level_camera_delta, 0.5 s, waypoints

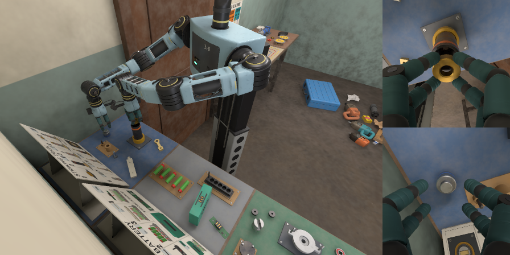R -461 728 782, 0 100 0, 56 0 -83, 44, tips 18 -30 131, 19 30 131, -19 30 131, -19 -30 131. L -274 658 742, 1 100 1, -56 0 83, 15, tips 19 16 130, 19 -15 130, -19 -15 130, -19 16 130. Base. Camera 1675, 1 69 72, 100 -2 0

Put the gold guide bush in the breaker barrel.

R500500500500500500501t500500500i500500500m500500500r500500500 L499504498500500501486t500494498i500511496m500511496r500488496 B500500500
